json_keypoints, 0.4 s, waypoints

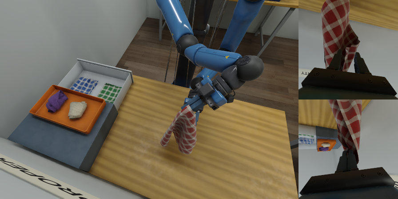R 634 80 420, 52 -60 -61, 78 63 5, 6. L 578 120 206, 98 6 -18, -6 100 0, 40. Base. Camera 909 60 885, -49 -22 -84, -35 94 -4
{"right": {"points": [572.2, 151.6, 493.3, 624.1, 71.7, 419.2, 644.4, 88.0, 420.4]}, "left": {"points": [460.0, 112.4, 227.7, 575.8, 149.9, 205.7, 579.7, 90.3, 205.6]}, "base": [0.0, 0.0, 0.000]}

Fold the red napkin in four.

{"right": {"points": [571.6, 150.9, 493.5, 624.7, 71.8, 419.5, 643.3, 86.9, 420.7]}, "left": {"points": [484.7, 113.2, 223.0, 600.5, 150.5, 200.7, 604.3, 90.9, 200.7]}, "base": [-0.2, 0.0, 0.000]}
